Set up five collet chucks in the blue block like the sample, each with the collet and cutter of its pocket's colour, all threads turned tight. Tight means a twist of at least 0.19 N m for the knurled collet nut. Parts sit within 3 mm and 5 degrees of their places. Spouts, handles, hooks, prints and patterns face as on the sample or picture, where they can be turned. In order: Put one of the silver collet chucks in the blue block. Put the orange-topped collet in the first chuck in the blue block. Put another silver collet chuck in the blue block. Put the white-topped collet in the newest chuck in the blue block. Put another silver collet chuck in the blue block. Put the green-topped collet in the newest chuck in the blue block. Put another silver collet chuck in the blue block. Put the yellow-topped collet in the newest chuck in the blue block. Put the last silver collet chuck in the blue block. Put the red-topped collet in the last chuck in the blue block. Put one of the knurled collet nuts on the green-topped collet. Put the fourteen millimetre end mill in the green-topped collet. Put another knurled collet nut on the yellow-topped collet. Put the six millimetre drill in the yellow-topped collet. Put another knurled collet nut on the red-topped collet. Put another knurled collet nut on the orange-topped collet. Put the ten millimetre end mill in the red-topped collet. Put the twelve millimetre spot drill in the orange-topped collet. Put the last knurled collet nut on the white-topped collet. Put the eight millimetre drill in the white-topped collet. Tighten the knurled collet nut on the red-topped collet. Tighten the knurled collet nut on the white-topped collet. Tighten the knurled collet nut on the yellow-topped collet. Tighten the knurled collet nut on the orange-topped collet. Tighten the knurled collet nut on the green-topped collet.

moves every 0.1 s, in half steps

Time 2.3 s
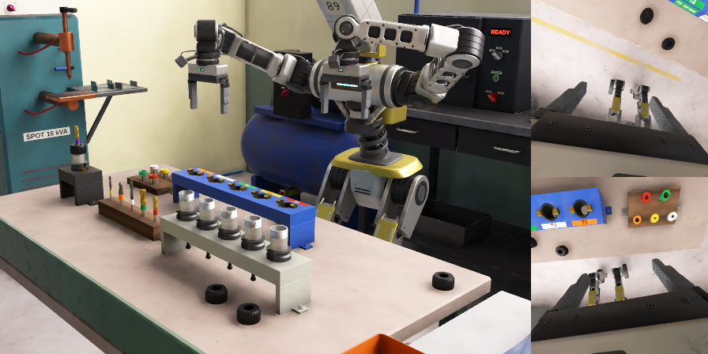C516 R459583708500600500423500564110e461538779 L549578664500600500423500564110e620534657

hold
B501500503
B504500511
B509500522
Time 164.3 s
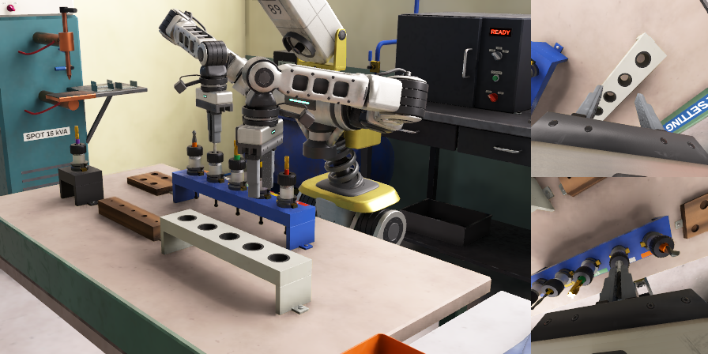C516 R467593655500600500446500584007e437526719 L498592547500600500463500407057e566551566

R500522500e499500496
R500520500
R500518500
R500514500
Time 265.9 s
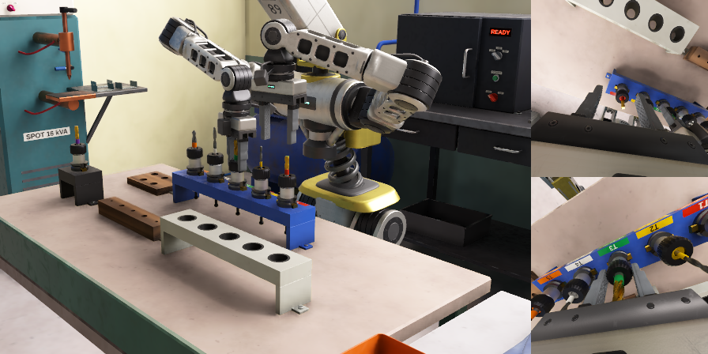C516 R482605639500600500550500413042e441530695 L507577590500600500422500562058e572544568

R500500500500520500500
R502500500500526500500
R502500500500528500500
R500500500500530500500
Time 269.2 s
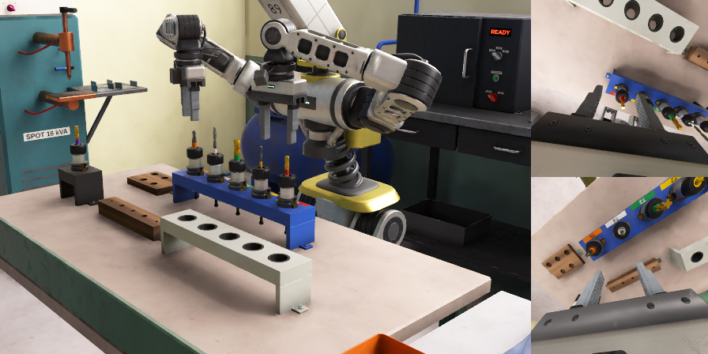C516 R452577654500600500541499409058e435529723 L507577590500600500422500562058e572544568

R493498504
hold
hold
R500500500
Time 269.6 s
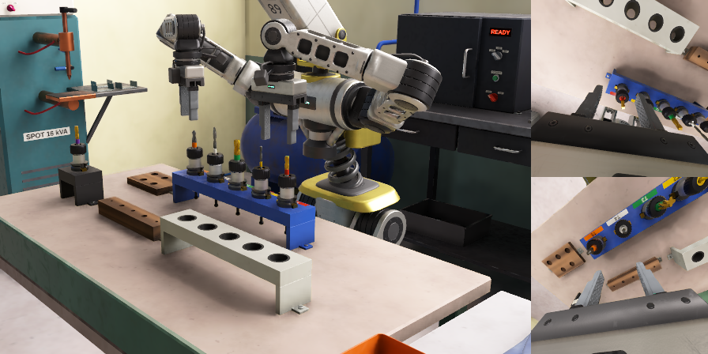C516 R452577654500600500542500409058e434530724 L507577590500600500422500562058e572544568

hold
hold
hold
hold
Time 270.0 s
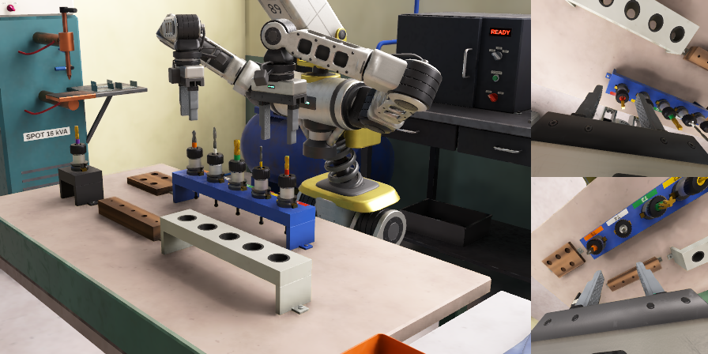C516 R452577654500600500542500409058e434530724 L507577590500600500422500562058e572544568

done
